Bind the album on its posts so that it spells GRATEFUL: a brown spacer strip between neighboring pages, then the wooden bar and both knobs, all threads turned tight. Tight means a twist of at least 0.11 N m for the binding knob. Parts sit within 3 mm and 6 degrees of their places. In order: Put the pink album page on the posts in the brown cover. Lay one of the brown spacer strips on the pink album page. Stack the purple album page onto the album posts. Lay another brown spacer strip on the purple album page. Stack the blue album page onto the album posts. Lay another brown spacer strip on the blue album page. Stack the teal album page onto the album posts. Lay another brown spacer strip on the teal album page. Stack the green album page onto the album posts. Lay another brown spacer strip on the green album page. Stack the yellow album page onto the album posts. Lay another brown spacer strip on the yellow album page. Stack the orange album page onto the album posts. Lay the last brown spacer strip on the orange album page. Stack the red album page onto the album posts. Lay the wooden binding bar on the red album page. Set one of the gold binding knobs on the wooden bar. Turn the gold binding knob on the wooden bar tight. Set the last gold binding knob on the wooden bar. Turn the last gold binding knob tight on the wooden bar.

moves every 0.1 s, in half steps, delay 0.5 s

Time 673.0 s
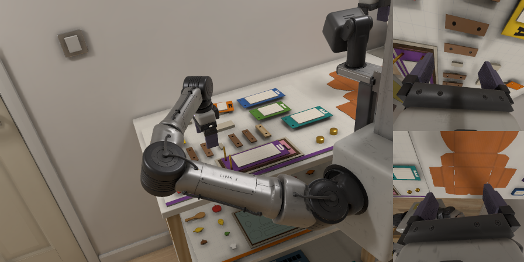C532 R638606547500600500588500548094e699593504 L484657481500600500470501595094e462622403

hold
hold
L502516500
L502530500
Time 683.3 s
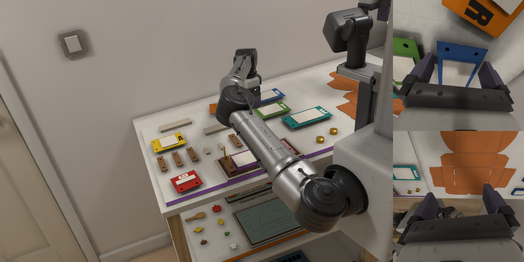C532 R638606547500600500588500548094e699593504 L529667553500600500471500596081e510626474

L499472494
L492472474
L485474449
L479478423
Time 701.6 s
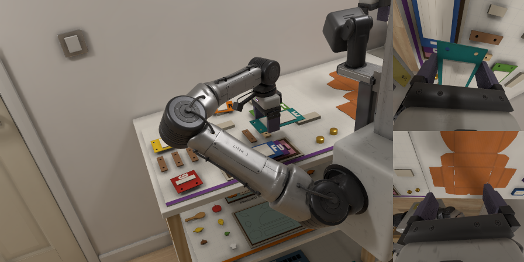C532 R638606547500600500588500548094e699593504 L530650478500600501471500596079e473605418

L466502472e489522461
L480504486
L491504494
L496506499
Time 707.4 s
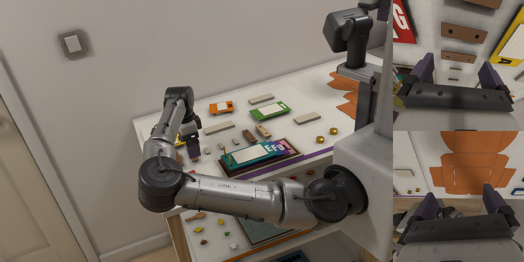C532 R638606547500600500588500548094e699593504 L470660478500600500470500596094e460627397

L500514500
L498504500
hold
L500500500500500500479
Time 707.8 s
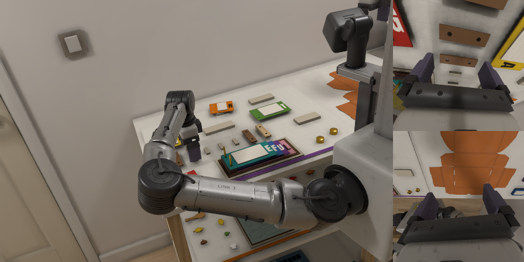C532 R638606547500600500588500548094e699593504 L471666478500600500471500596094e459629397

hold
hold
hold
hold
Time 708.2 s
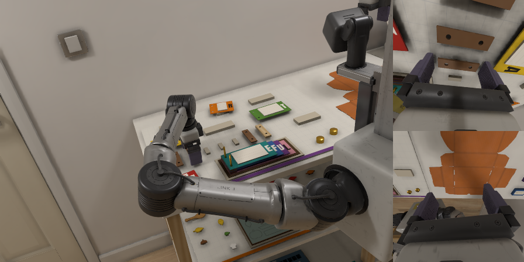C532 R638606547500600500588500548094e699593504 L470667478500600500470500596094e459630397

hold
L500498500
L500486500
L505470497500500500490e504484499
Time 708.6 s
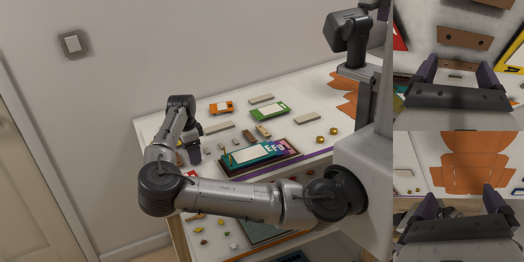C532 R638606547500600500588500548094e699593504 L471667478500600500470500596079e459630397

L519454485e506478491
L537444472e507478483
L556446457e507480475
L570452448e507480473
L577468443
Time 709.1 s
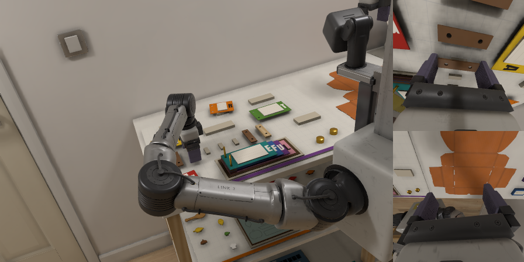C532 R638606547500600500588500548094e699593504 L471664477500600500470500596079e459628397

L577482443
L566492451
L551498462
L535502476
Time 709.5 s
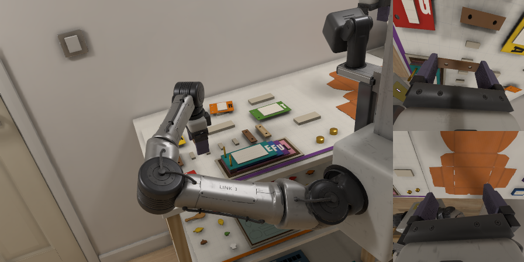C532 R638606547500600500588500548094e699593504 L483653469499600501470499596079e461623392

L519502487
L507502493
L502504498
L500506500
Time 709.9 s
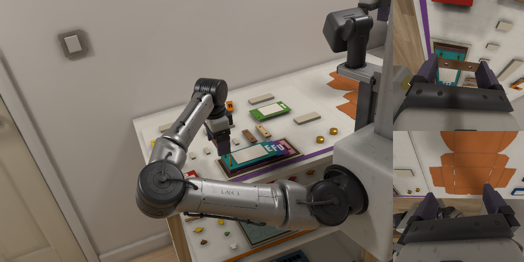C532 R638606547500600500588500548094e699593504 L497650458499600500470499596079e461623387

L500506500
L500504500
hold
L500502500
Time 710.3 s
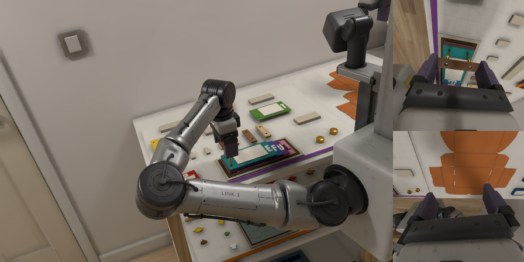C532 R638606547500600500588500548094e699593504 L500651457500600500470500596079e461623387

hold
hold
hold
L500504500
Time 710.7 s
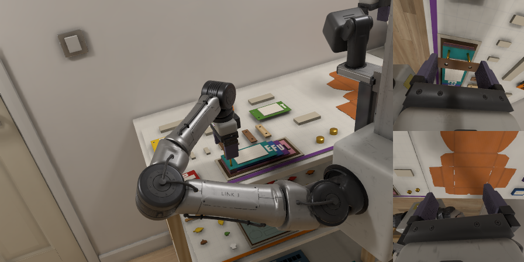C532 R638606547500600500588500548094e699593504 L500652457500600500470500596079e461623387

L500510502
L500514502
L500516500
L500530500e499506496
L500544500
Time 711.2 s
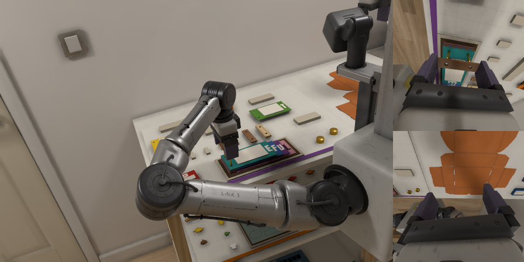C532 R638606547500600500588500548094e699593504 L500652457500600500470500596079e461623387

L500540500
L500526500
L500512500
hold
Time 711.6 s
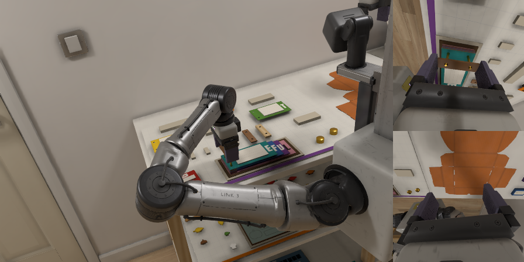C532 R638606547500600500588500548094e699593504 L500657457500600500470500596079e461625386

hold
hold
hold
hold
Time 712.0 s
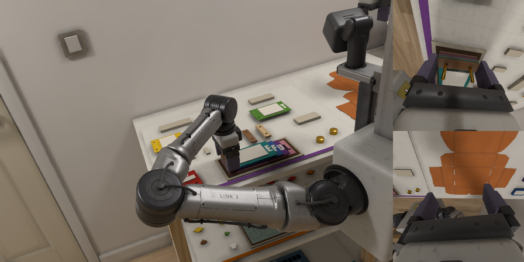C532 R638606547500600500588500548094e699593504 L500663457500600500471500596079e460627386

L500500500500500500515
hold
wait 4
L500492500
L500480500
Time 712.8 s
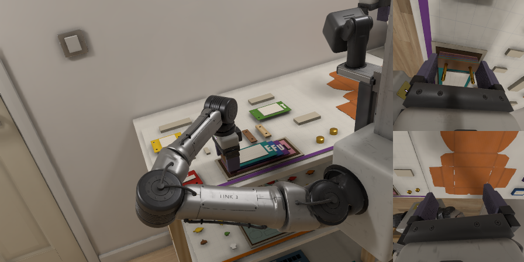C532 R638606547500600500588500548094e699593504 L500663457500600500470500596083e460627386

L501462504
L506446513
L517448531e514458535
L529468556e518452558
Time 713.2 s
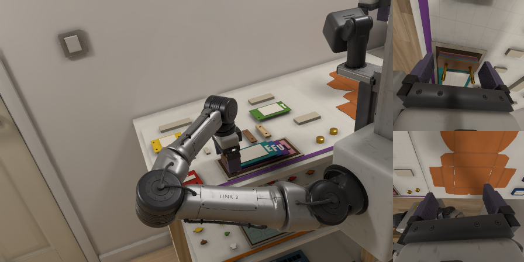C532 R638606547500600500588500548094e699593504 L500663457500600500470500596094e460627386

L538484574
L544496585
L547500590
L547502590e534470593
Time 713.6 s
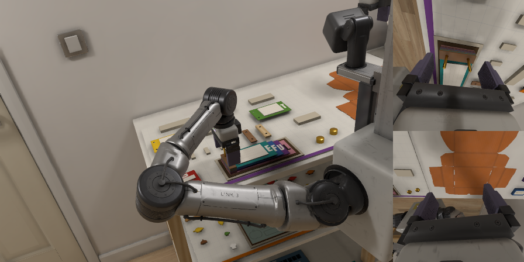C532 R638606547500600500588500548094e699593504 L501654459500600500470500596094e462621390

L547504590e539474590
L547510590e541484591
L547516588e543492589
L547518588e546498585
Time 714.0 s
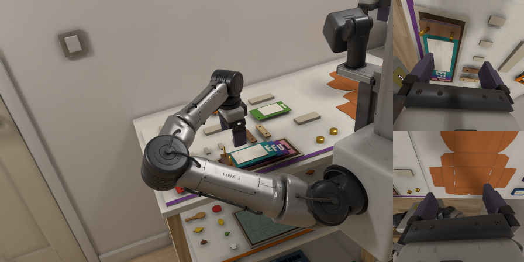C532 R638606547500600500588500548094e699593504 L509650476500600500471500596094e467613410

L545522589e548504584
L545522589e552508582
L542520583e552510574
L538520572e548512563
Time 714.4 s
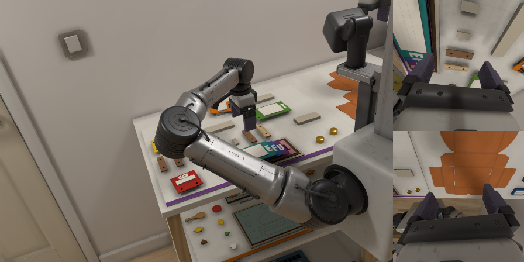C532 R638606547500600500588500548094e699593504 L519652495500600500471500596094e476609430

L529514556
L516510535
L507506519
L501508506
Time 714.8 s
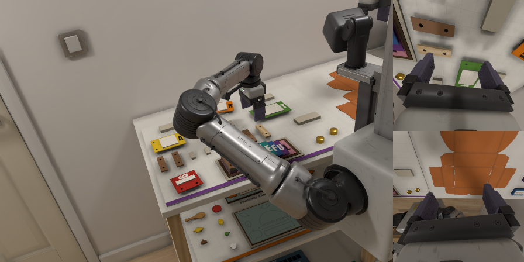C532 R638606547500600500588500548094e699593504 L529656515500600500471500596094e487610448

L500508502
L500506500
hold
hold
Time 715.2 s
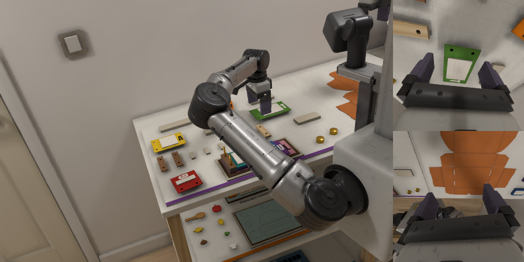C532 R638606547500600500588500548094e699593504 L535659526500600500471500596094e493612456

L513512504
L525526509
L521532508
L509528504
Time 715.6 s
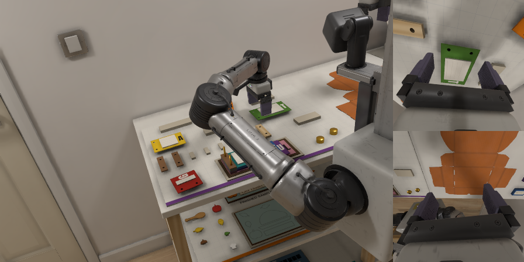C532 R638606547500600500588500548094e699593504 L535660526500600500471500596094e493613456

L502516500
hold
hold
L500500500500500500480
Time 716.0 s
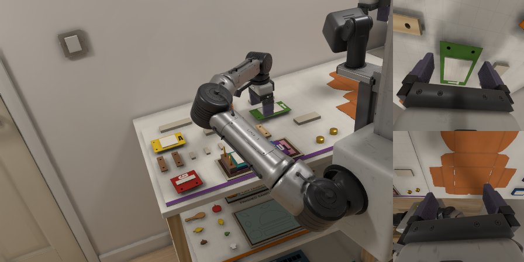C532 R638606547500600500588500548094e699593504 L538664527500600500471500596094e494615459

hold
hold
hold
hold
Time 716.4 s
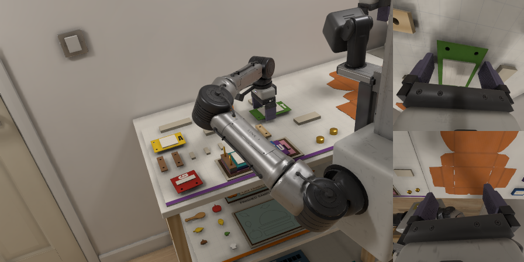C532 R638606547500600500588500548094e699593504 L539667528500600500470500596094e494616459

hold
L500498500
L500486498500500500492e505488497
L497470493e502480490
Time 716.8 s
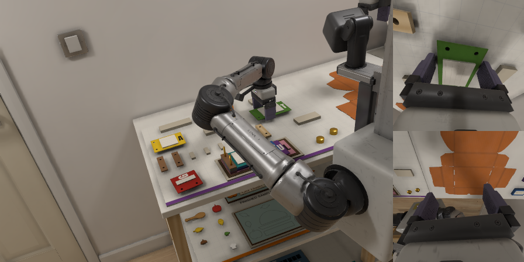C532 R638606547500600500588500548094e699593504 L539667528500600500471500596080e494616459

L486464473e485478473
L475466449e467478456
L465468425e452480437
L457470411e445482423
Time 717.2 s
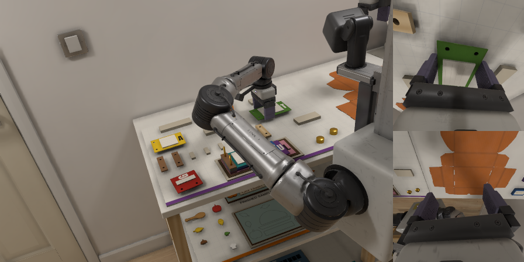C532 R638606547500600500588500548094e699593504 L539666527500600500470500596079e494615459

L454472406e444486417
L456472405e446490413
L456474405e451494410
L454478404e453500408
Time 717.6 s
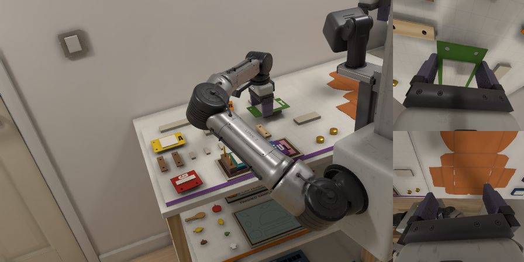C532 R638606547500600500588500548094e699593504 L534658517500600501470499596079e488610449

L452486402e456510407
L452492402e458518403
L454498402e461526402
L456500405e467532403
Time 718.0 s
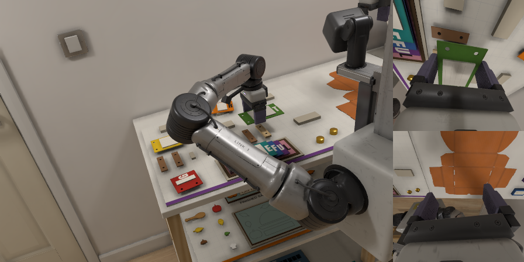C532 R638606547500600500588500548094e699593504 L524652496500600501470499596079e476608430

L461500420e474530416
L470500438
L481502460
L490504478
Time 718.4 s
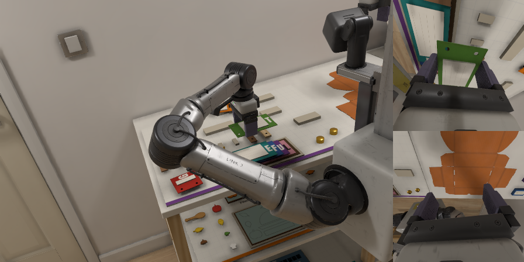C532 R638606547500600500588500548094e699593504 L515650475500600501471499596079e467611408

L495504491
L498504498
L500506500
hold
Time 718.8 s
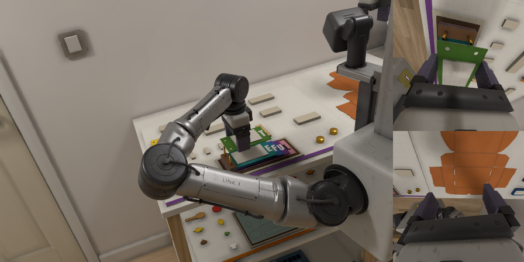C532 R638606547500600500588500548094e699593504 L508650460500600501471499596079e463617393

L500504502
hold
hold
hold
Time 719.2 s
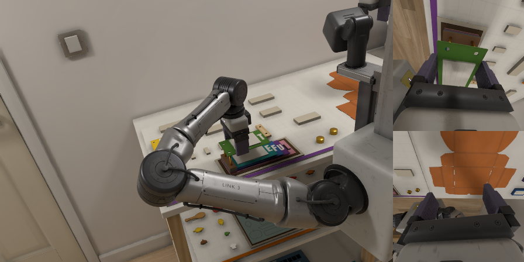C532 R638606547500600500588500548094e699593504 L508651459500600500471500596079e463619392

hold
L500506500
L500512500
L500512500
L500514500
L500528500
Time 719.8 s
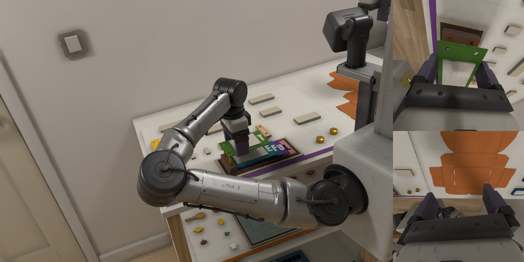C532 R638606547500600500588500548094e699593504 L508652459500600500470500596079e463619392

L500540500
L500536500
L500526500
hold
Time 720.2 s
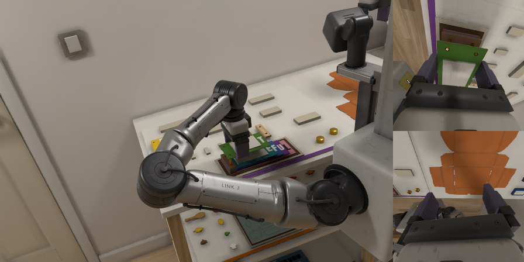C532 R638606547500600500588500548094e699593504 L508655459500600500471500596079e462620392

hold
L500500500
hold
L500500500500500500515
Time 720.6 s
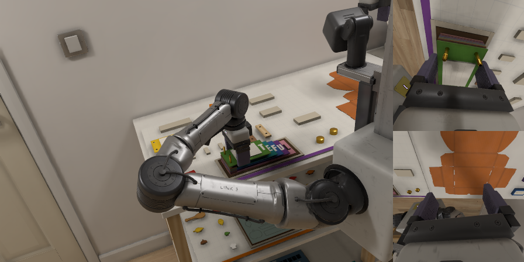C532 R638606547500600500588500548094e699593504 L508662459500600500471500596079e461623393

hold
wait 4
L500498500
L500484500e505488497
L502466502e508480499
